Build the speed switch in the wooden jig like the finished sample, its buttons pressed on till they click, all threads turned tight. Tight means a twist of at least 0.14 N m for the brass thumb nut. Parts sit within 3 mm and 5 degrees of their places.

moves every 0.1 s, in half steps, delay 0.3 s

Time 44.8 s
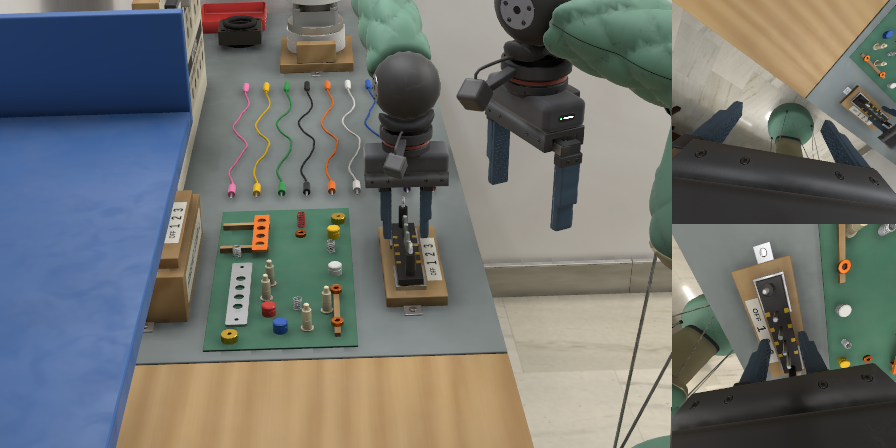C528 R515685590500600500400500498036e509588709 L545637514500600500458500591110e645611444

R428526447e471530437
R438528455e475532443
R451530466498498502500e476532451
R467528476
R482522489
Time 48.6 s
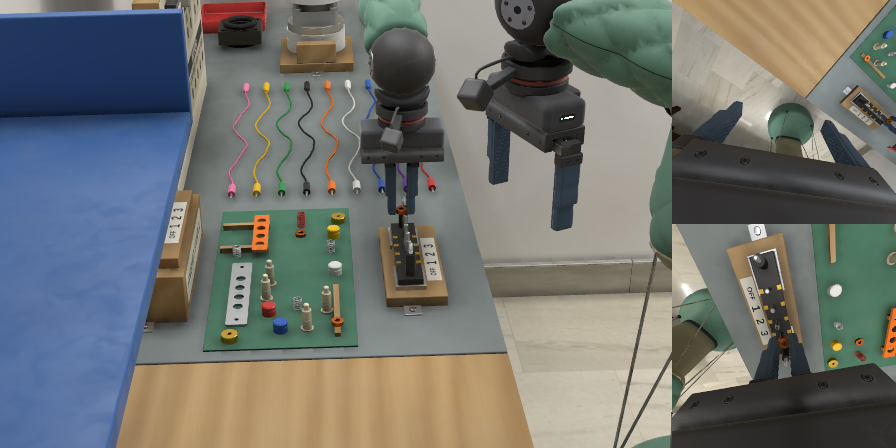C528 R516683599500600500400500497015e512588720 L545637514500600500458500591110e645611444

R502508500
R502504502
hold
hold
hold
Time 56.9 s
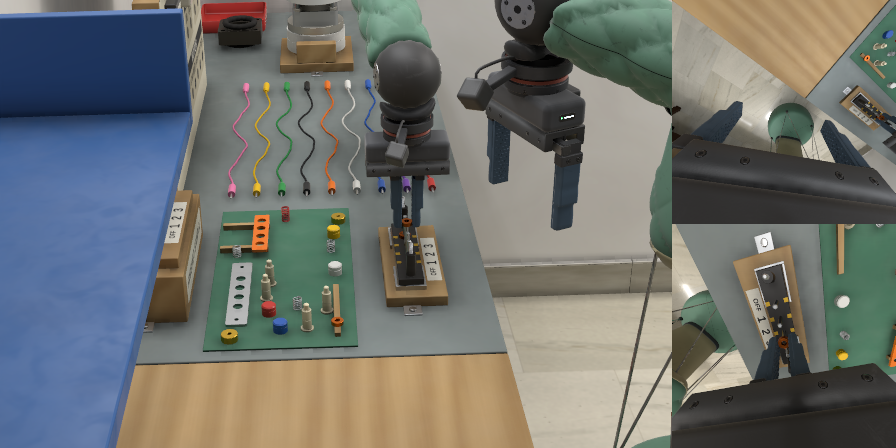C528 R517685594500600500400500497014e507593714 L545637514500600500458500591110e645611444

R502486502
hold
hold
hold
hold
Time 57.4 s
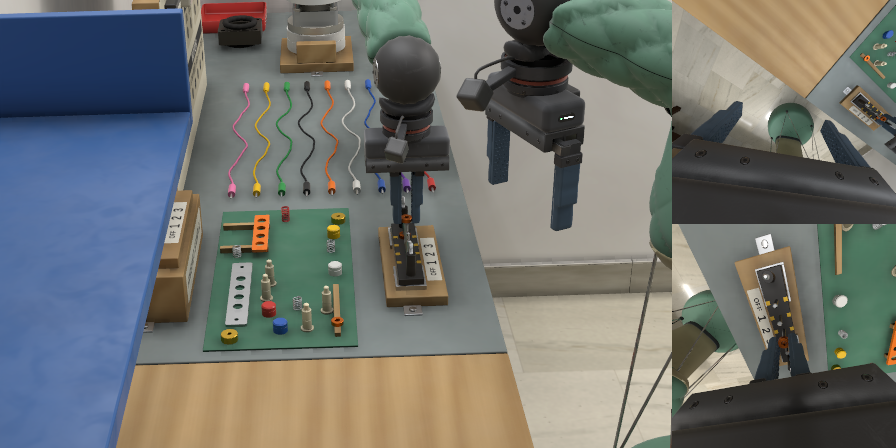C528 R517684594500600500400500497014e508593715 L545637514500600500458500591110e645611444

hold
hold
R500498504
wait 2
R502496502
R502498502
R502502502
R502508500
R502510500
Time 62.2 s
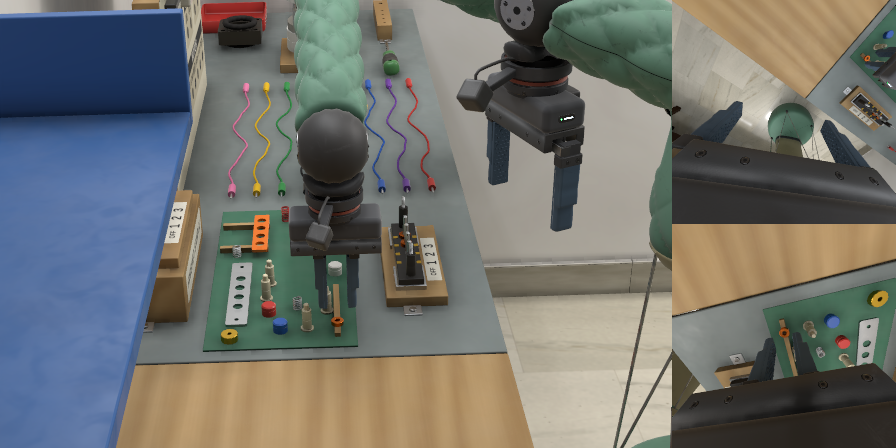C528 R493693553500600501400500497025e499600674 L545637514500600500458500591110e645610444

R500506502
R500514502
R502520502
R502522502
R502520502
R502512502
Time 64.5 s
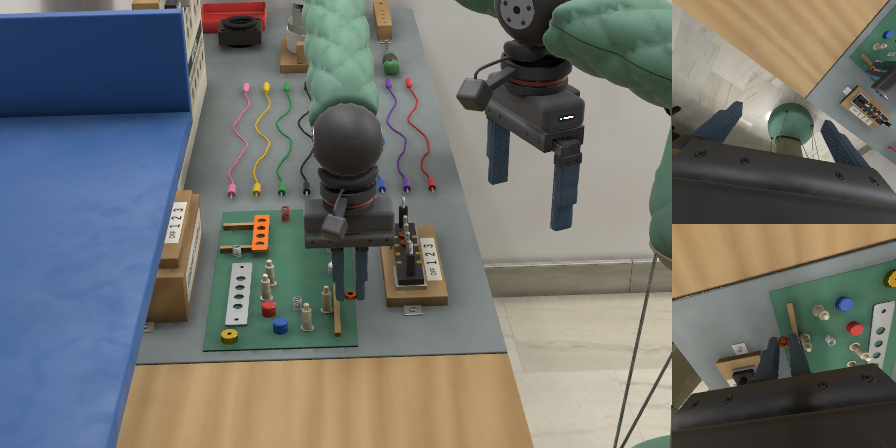C528 R500691563500600499400500497015e501596686 L545637514500600500458500591110e645610444

R547474570e515492557
R539482558
R532488547
R519496529
R509504516
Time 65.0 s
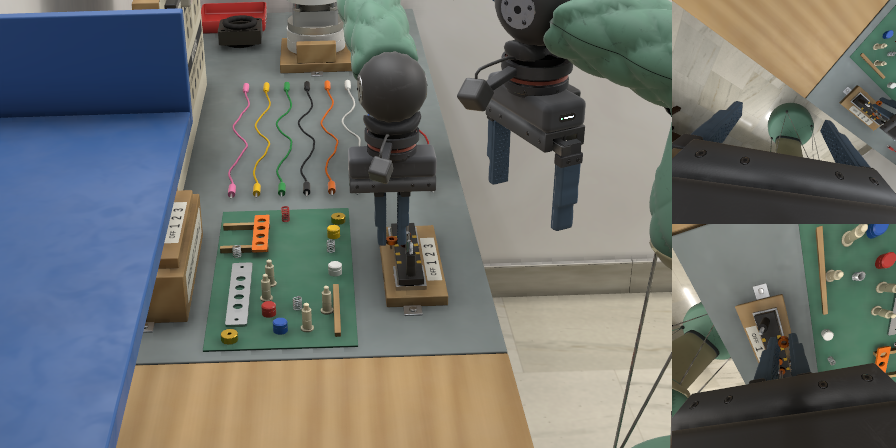C528 R513683583500600499400500497015e506591705 L545637514500600500458500591110e645611444

R506510508
R502512504
R502510502
R502508502
hold
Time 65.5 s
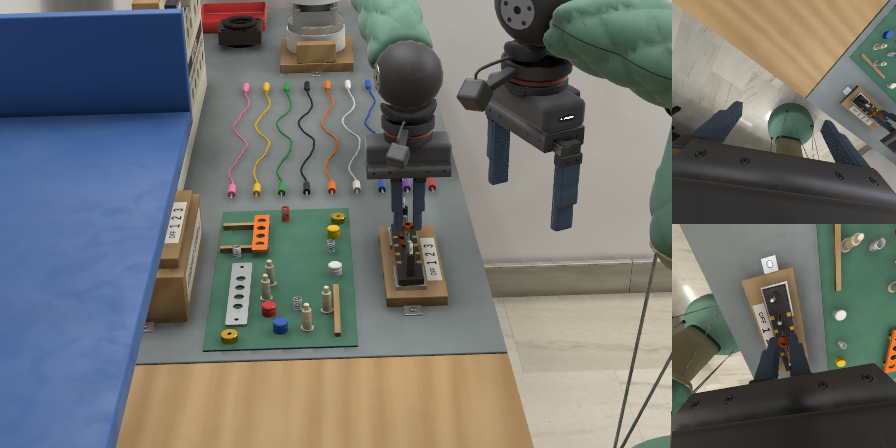C528 R517684588500600500400500497015e507592709 L544637514500600500458500591110e645611444

hold
hold
R500504502
R500514502
R502526502e491510484
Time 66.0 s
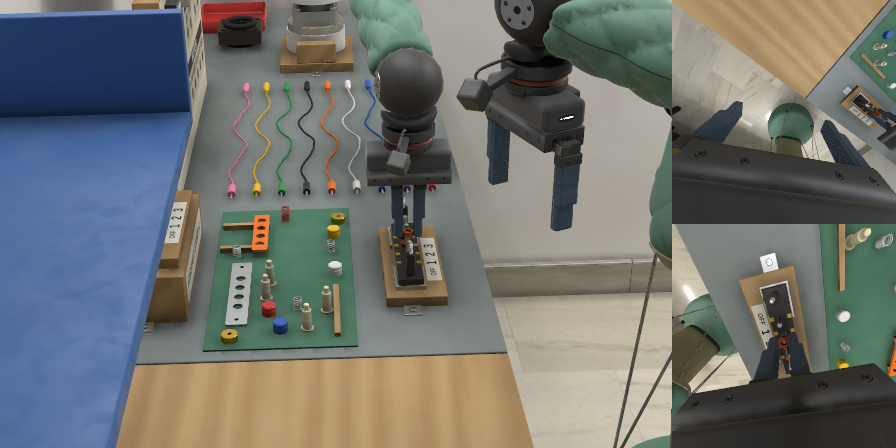C528 R517686588500600500400500497015e506593708 L545637514500600500458500591110e645611444

R502530502e489512481
R502524502
R500514502500500500510
R500506502500500500506
R502500502
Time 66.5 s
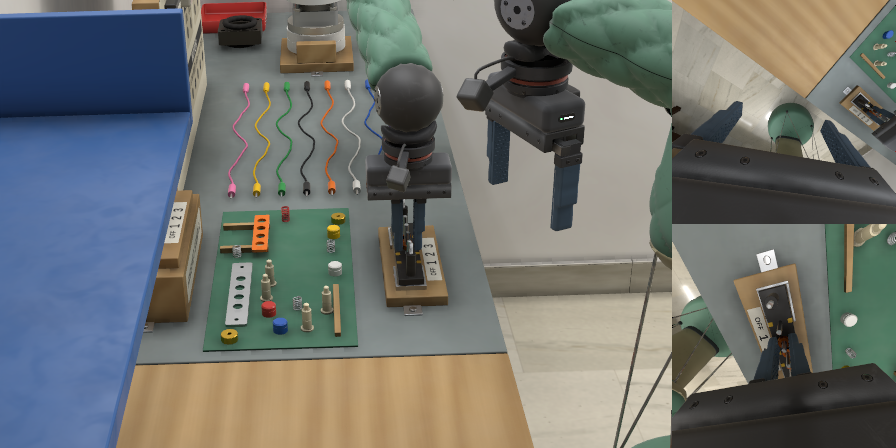C528 R517692588500600500400500497015e505595706 L545637514500600500458500591110e645610444

hold
hold
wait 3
R500488502
R500474502
R502450502
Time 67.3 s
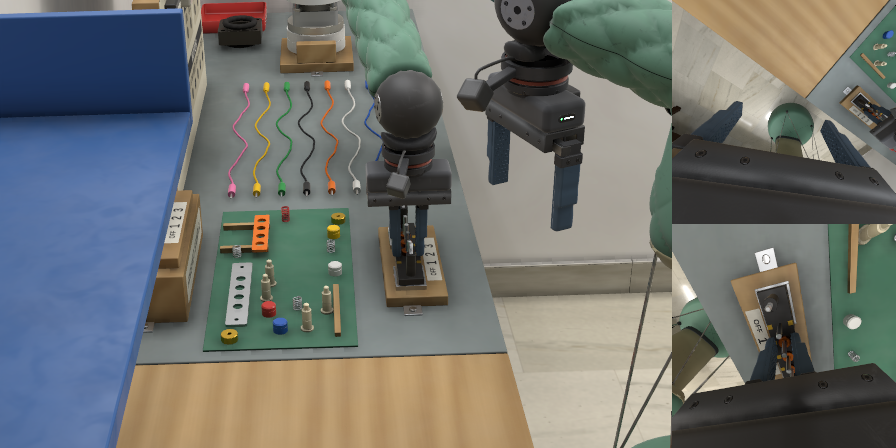C528 R517693588500600500400500497021e504595706 L545637514500600500458500591110e645611444

R498434506
R477438519e513488525
R453458532
R430494543
R416524550
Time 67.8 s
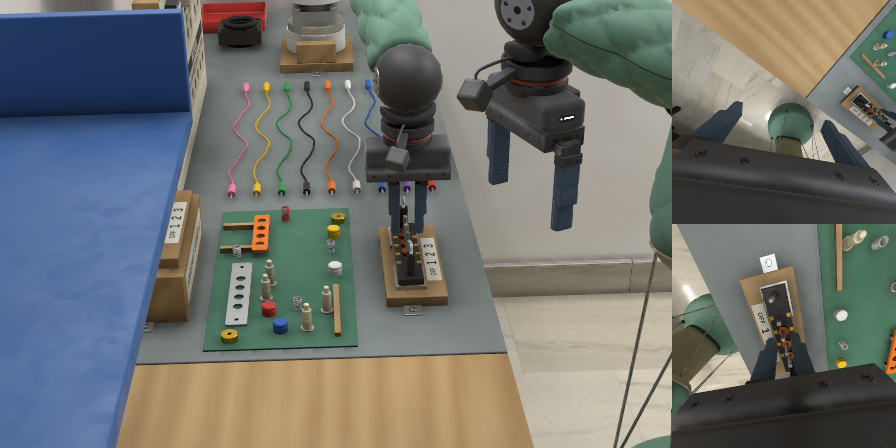C528 R515682589500600500400500497021e507591711 L545637514500600500458500591110e645611444

R418542550e490544536
R430546545e491538526
R449540532e489532514
R465536524e488532503
R481528513e490520496
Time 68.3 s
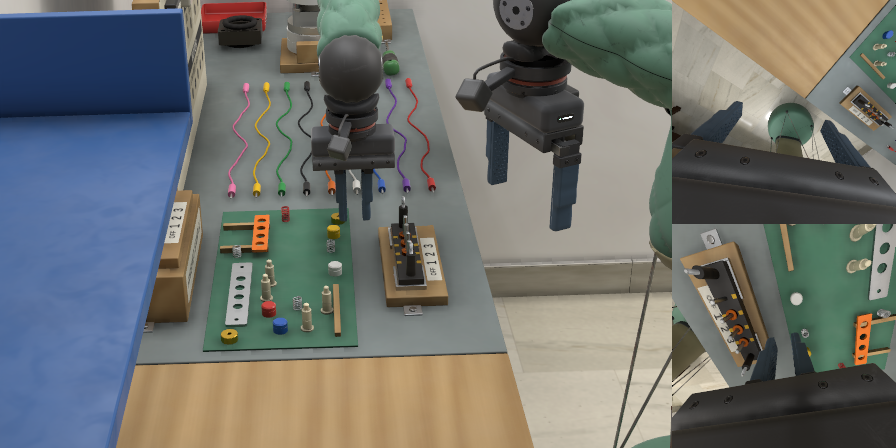C528 R495687600501600500400501497021e507600722 L544637514500600500458500591110e645611444

R494520506e490514492
R500508502
hold
hold
hold
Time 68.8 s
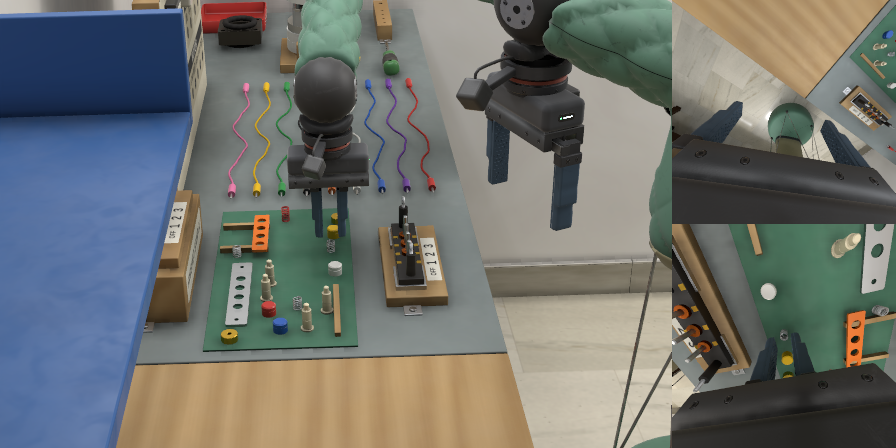C528 R490695604501600500400501497021e506604724 L544637514500600500458500591110e645611444

hold
hold
R500496500
hold
R502498500
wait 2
R502504500
R502512500
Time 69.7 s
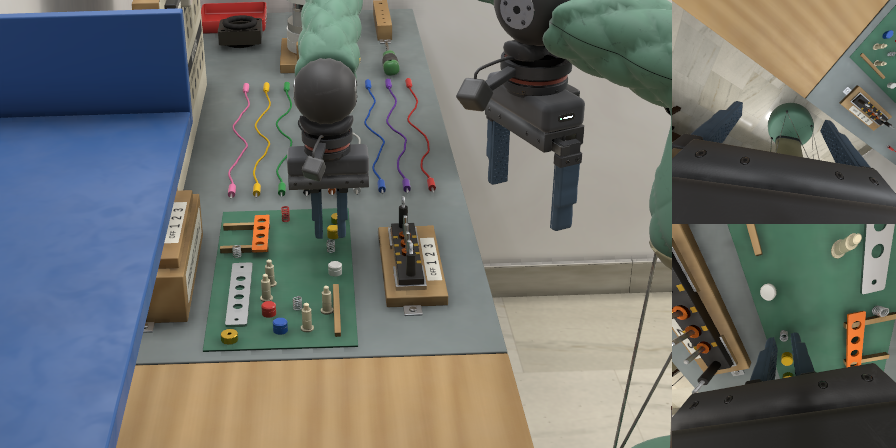C528 R490695604500600500400500497021e506604724 L544637514500600500458500591110e645611444

R502518502
R502522502
R502518502
R502512502
hold
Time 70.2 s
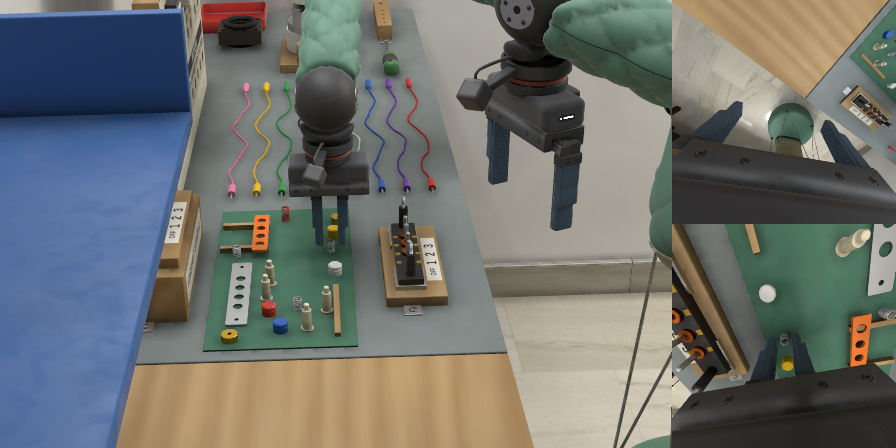C528 R490699604500600500400500497021e505605724 L544637514500600500458500591110e645611444

hold
R500498500500500500488
hold
hold
hold
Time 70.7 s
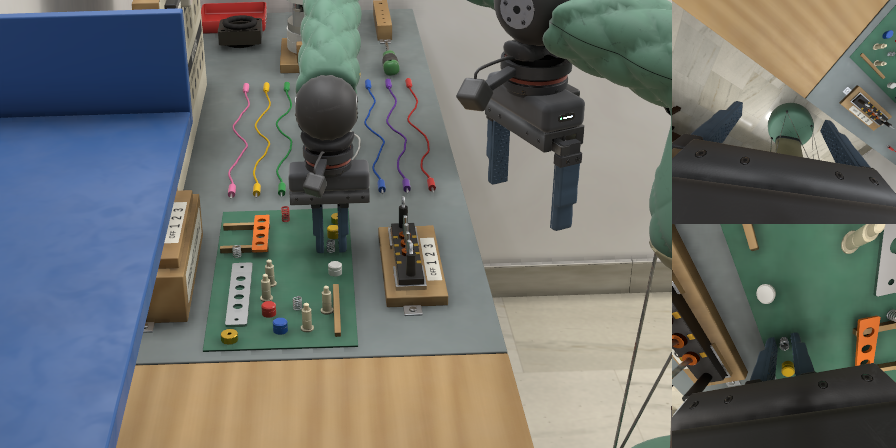C528 R490701604500600500400500497021e504606723 L545637514500600500458500591110e645611444

hold
hold
R502488502
R506476502
R518462499e504484494
R536450496e508476492
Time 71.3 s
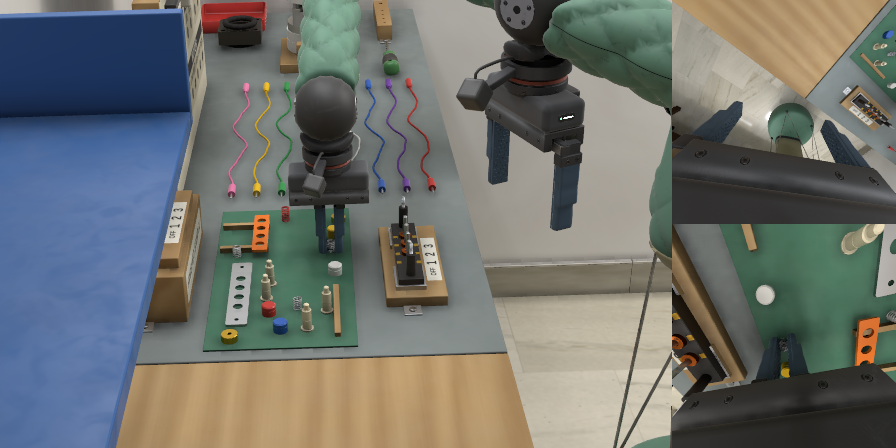C528 R490700604501600500400501497012e505606723 L544637514500600500458500591110e645611444

R558442493e510470492
R574444491e508474490
R581452490e507472486
R574462491e505478482
R560476493e503482482
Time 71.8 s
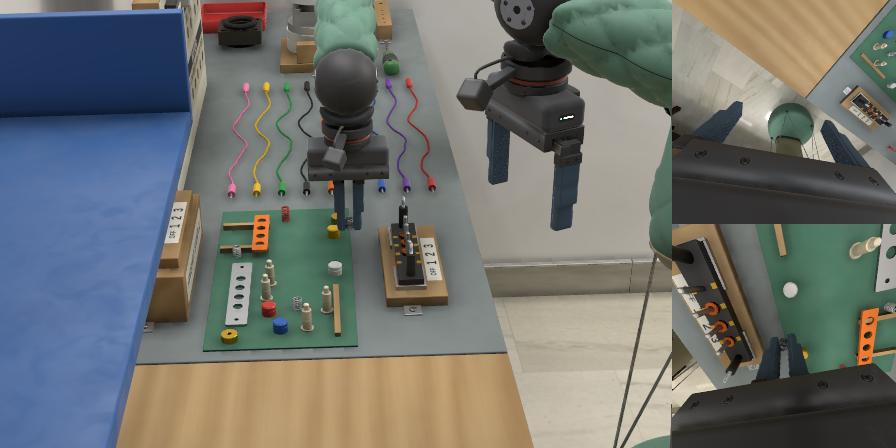C528 R501688602500600500400500497012e508599724 L545637514500600500458500591110e645611444

R548484494
R532496497
R518504501
R508510502
R504510502
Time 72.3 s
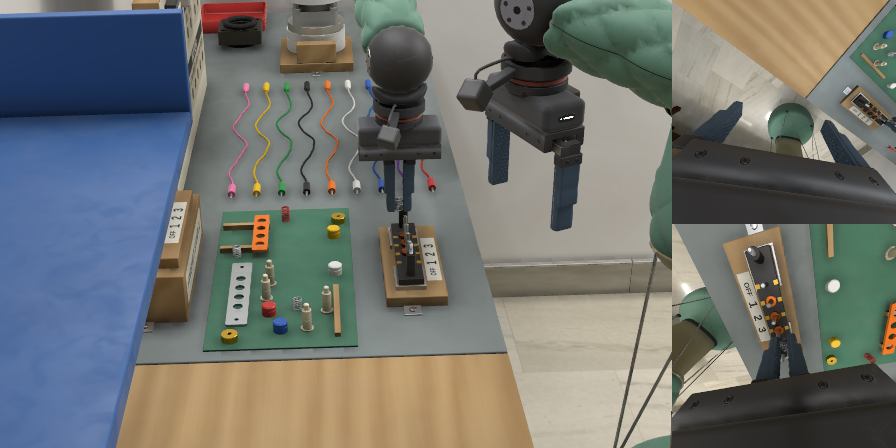C528 R516682600500600500400500497012e510594722 L544637514500600500458500591110e645611444

R502510500
R500508500
hold
hold
R502498502
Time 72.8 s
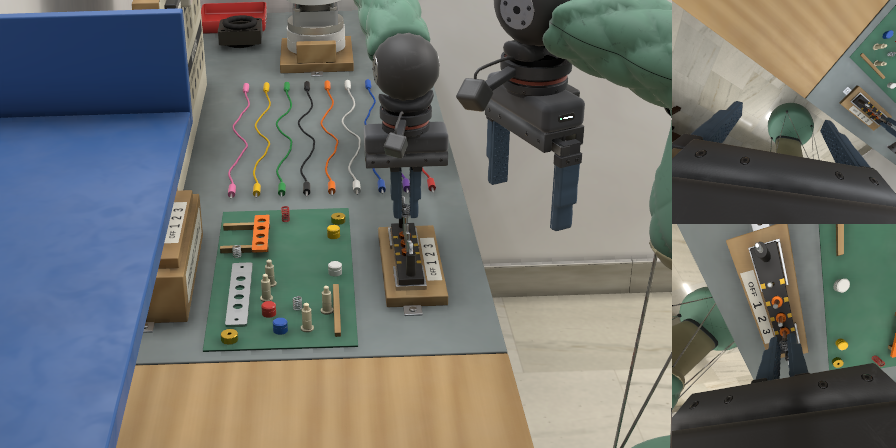C528 R516686600500600500400500497012e509595721 L544637514500600500458500591110e645611444

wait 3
R502502502
R502510502
R502520502
R500524502
R500520502
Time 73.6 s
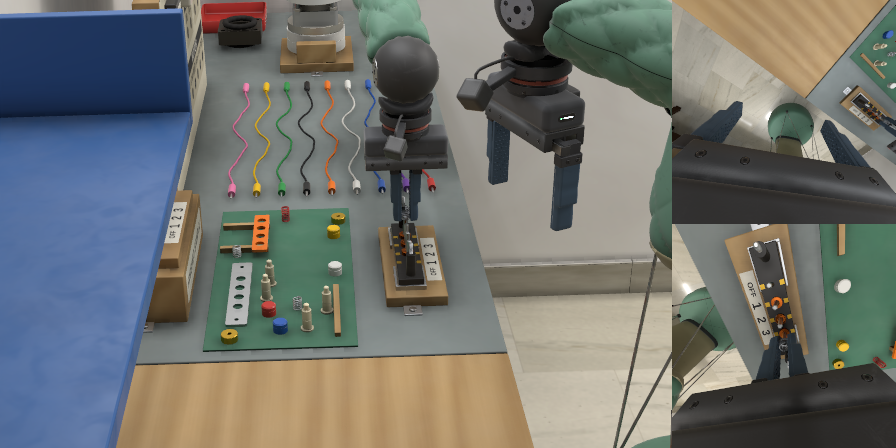C528 R516687600500600500400500497012e509596720 L545637514500600500458500591110e645611444

R502512502500500500507
hold
hold
hold
hold
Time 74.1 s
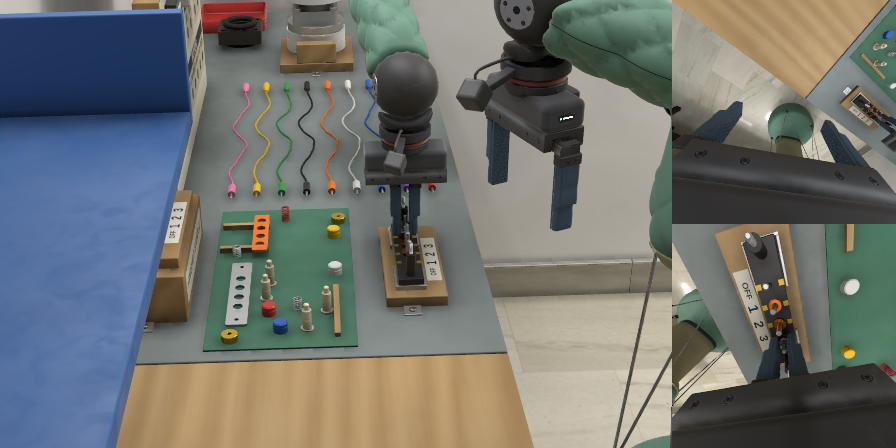C528 R516692600501600500400501497012e507598720 L544637514500600500458500591110e645611444

hold
R500488502e500494494
R500474502
R500452500
R494440494
R467456468
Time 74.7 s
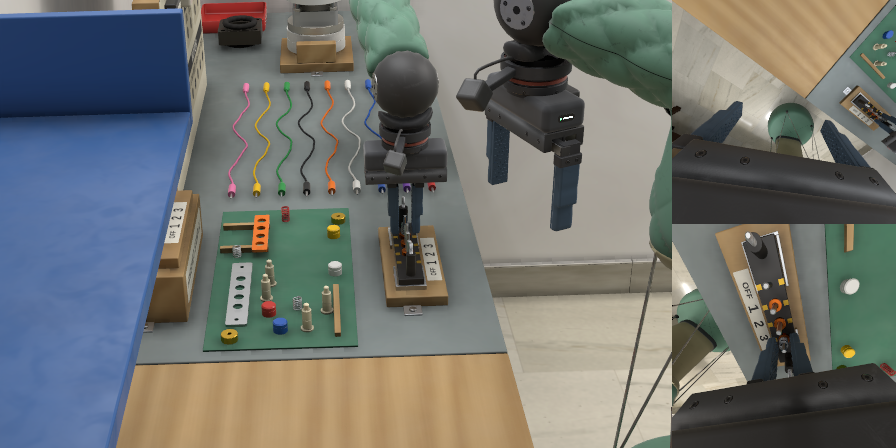C528 R516689600501600500400501497019e508596720 L544637514500600500458500591110e645611444

R439488441500500500503e479500437
R423514428500500500500e470510419
R419520426500500502504e468520416
R421526428e468526416
R423526428e470530415
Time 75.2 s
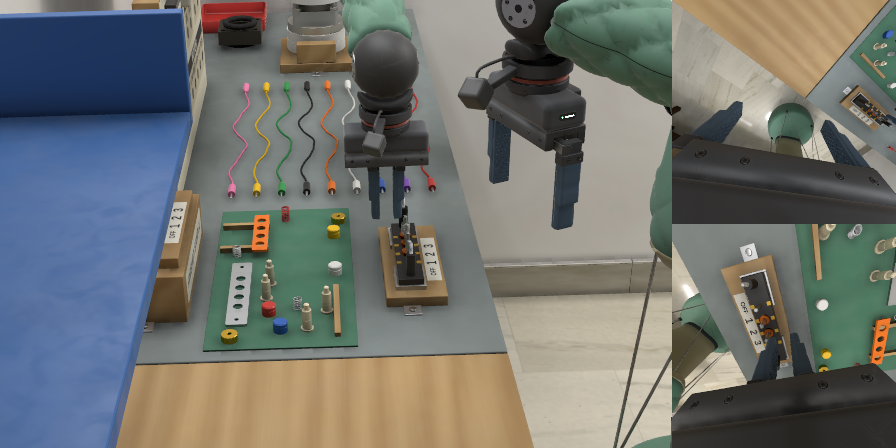C528 R505683589501600500400501497022e506594711 L544637514500600500458500591110e645611444

R429526433e474530419
R437526441e475532425
R448524452e479532437
R460520464e484528449
R477518479
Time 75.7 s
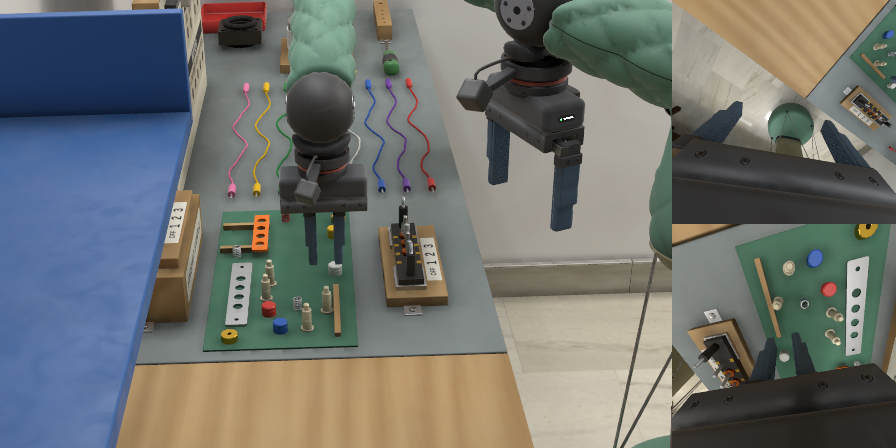C528 R486690571500600501400501497023e500599692 L545637514500600500458500591110e645611444

R488512491
hold
hold
R502498502
hold
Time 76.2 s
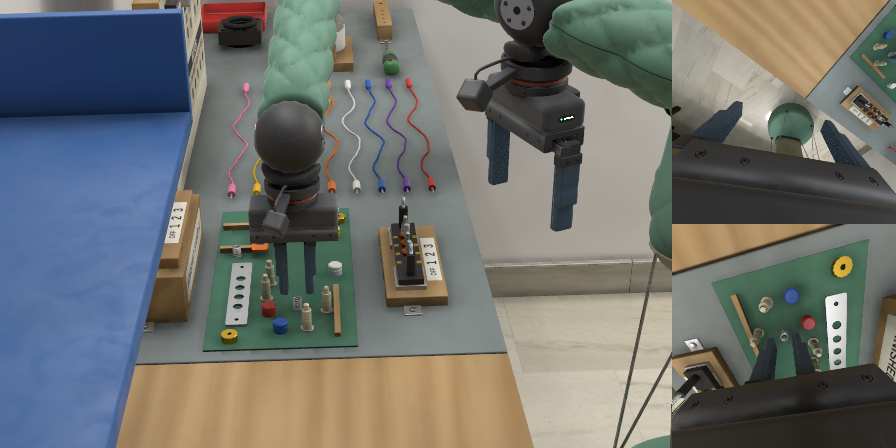C528 R479694565500600500400500497023e498603686 L545637514500600500458500591110e645611444

hold
hold
hold
R500498504
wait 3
R502502504
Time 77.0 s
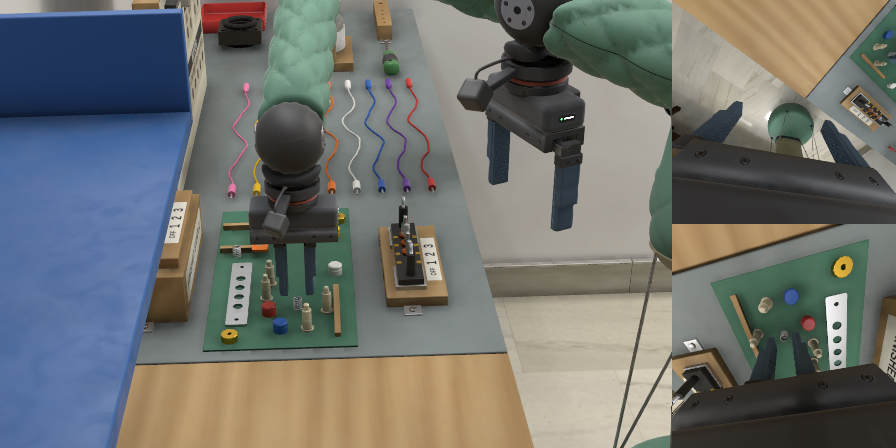C528 R479695565500600500400500497023e498603686 L545637514500600500458500591110e645611444

R502510504
R500520502
R500522502
R502518502
R502510502
R502504502
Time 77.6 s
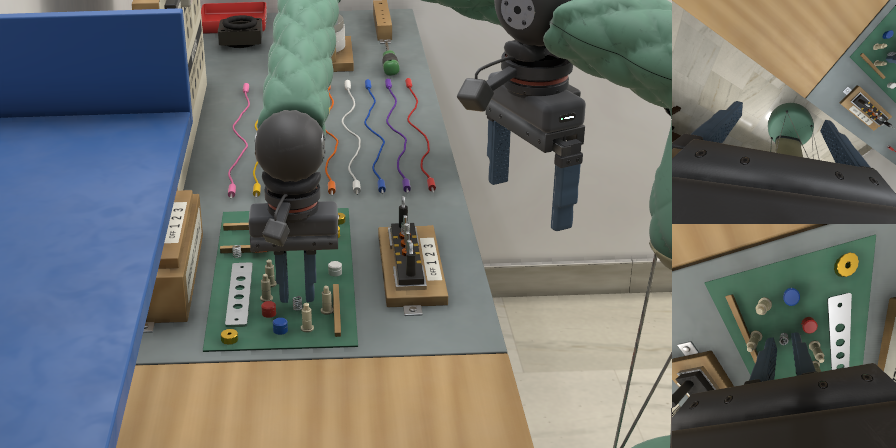C528 R479699565500600500400500497023e497605685 L545637514500600500458500591110e645611444

hold
R502498502500500500487
hold
hold
hold
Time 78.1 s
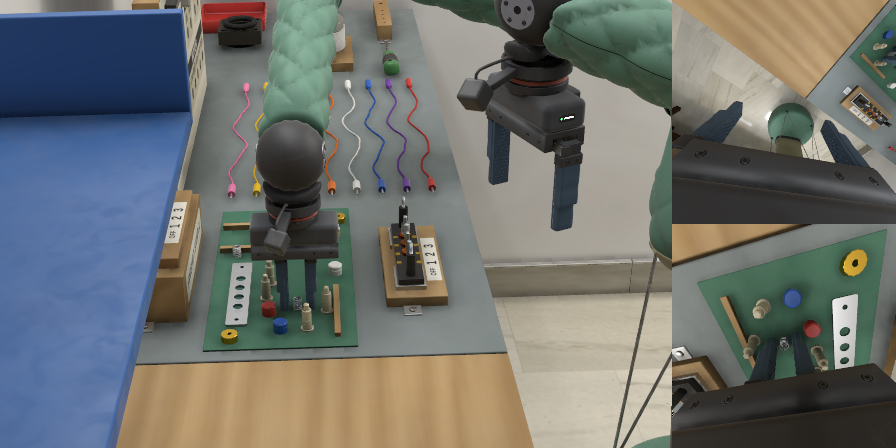C528 R479701565500600500400500497023e497606685 L545637514500600500458500591110e645611444

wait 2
R502486504498500500497
R508476508
R525468521500500500500e505486512
R544464536e509482524
R562458551e514478543
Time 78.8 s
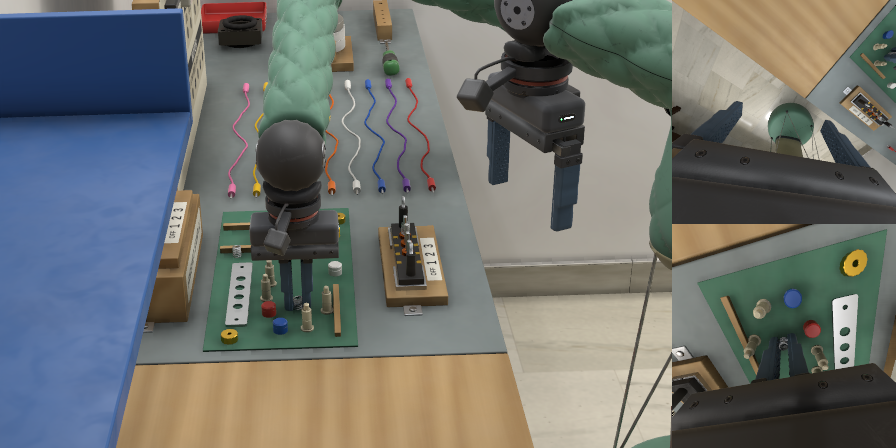C528 R480699565500600500400500497012e497605686 L544637514500600500458500591110e645611444

R577456562e518476555
R583458568e519476559
R583464566e517482557
R581468564e518486553
R573470559e518488549
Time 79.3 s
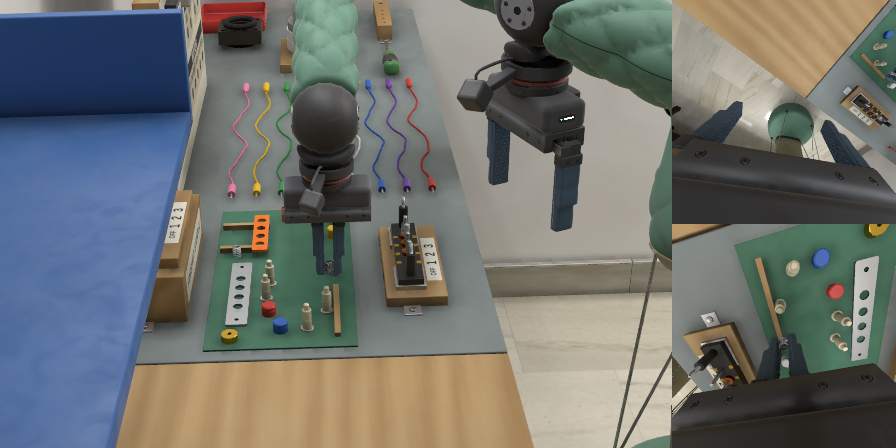C528 R494690577500600500400500497012e502597700 L545637514500600500458500591110e645611444

R562478551e514492539
R550484540e509496528
R533494526e501504514
R519502515e498508504
R510510508e494510496
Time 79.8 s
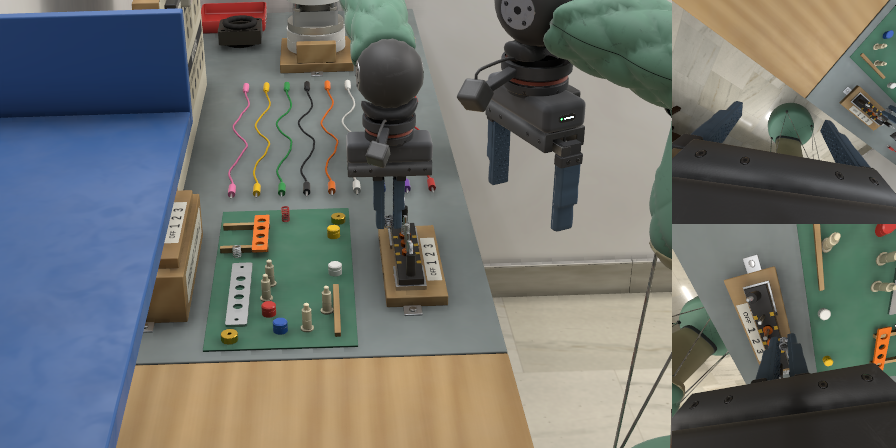C528 R513683591499600500400499497012e508592714 L545637514500600500458500591110e645611444

R504510504
R502510502
R502508502
R500504502
hold
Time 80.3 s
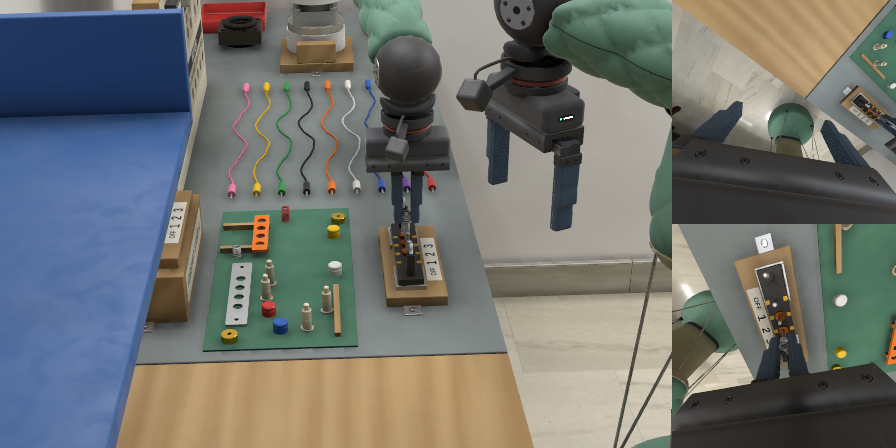C528 R517685594500600500400500497012e508593715 L544637514500600500458500591110e645611444

hold
hold
R502504502
R502512502
R502520502
R502522502
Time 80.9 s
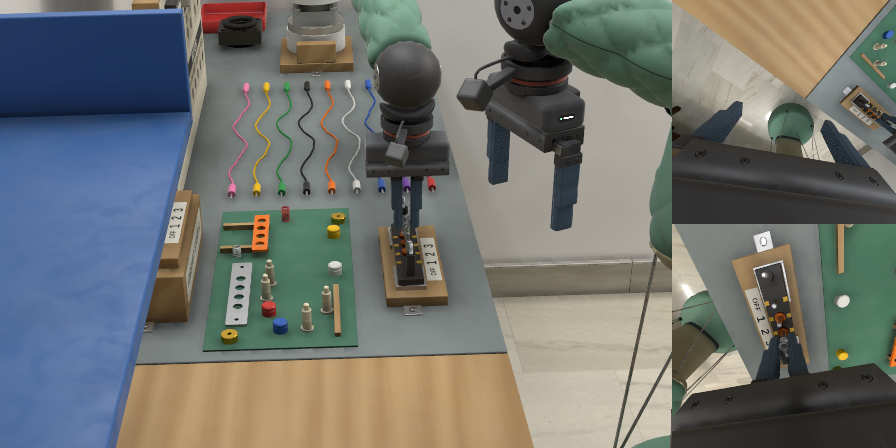C528 R516686594500600500400500497012e508594714 L545637514500600500458500591110e645611444

R502518502
R500512502500500500506
hold
hold
hold
